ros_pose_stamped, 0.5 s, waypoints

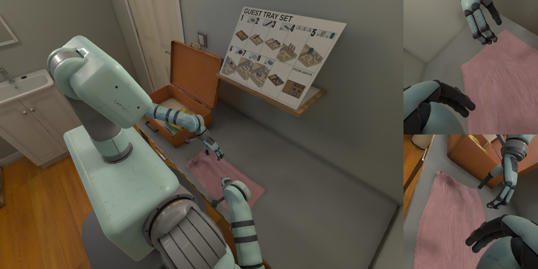R 290 -79 76, 2 3 -100, 56 83 4, 50, tips 13 8 105, 18 70 105, 4 71 105. L 380 99 75, 1 -3 -100, -31 95 -3, 54, tips 13 -6 105, 18 -72 105, 3 -73 105. Base. Camera 3 -339 836, 41 56 -72, 76 -64 -7
right_pose: {position: {x: 0.2898, y: -0.0787, z: 0.0759}, orientation: {x: 0.291, y: 0.957, z: 0.016, w: 0.007}}
right_gripper: {position: 0.0496}
right_thumb: {thumb_x: 0.0127, thumb_y: 0.0082, thumb_z: 0.1048}
right_index: {index_x: 0.0179, index_y: 0.0702, index_z: 0.1051}
right_middle: {middle_x: 0.0035, middle_y: 0.0707, middle_z: 0.1054}
left_pose: {position: {x: 0.3799, y: 0.0990, z: 0.0754}, orientation: {x: -0.156, y: 0.988, z: -0.016, w: 0.002}}
left_gripper: {position: 0.0536}
left_thumb: {thumb_x: 0.0126, thumb_y: -0.0064, thumb_z: 0.1046}
left_index: {index_x: 0.0176, index_y: -0.0724, index_z: 0.1054}
left_middle: {middle_x: 0.0034, middle_y: -0.0728, middle_z: 0.1055}
base: {forward: 0.0000, left: 0.0000, turn_left: 0.000}

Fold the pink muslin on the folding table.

right_pose: {position: {x: 0.2829, y: -0.0191, z: 0.0697}, orientation: {x: 0.118, y: 0.993, z: 0.017, w: 0.001}}
right_gripper: {position: 0.0490}
right_thumb: {thumb_x: 0.0127, thumb_y: 0.0086, thumb_z: 0.1047}
right_index: {index_x: 0.0180, index_y: 0.0700, index_z: 0.1051}
right_middle: {middle_x: 0.0035, middle_y: 0.0704, middle_z: 0.1053}
left_pose: {position: {x: 0.4132, y: 0.0485, z: 0.0686}, orientation: {x: -0.075, y: 0.997, z: -0.016, w: 0.002}}
left_gripper: {position: 0.0518}
left_thumb: {thumb_x: 0.0126, thumb_y: -0.0073, thumb_z: 0.1046}
left_index: {index_x: 0.0176, index_y: -0.0714, index_z: 0.1054}
left_middle: {middle_x: 0.0034, middle_y: -0.0719, middle_z: 0.1055}
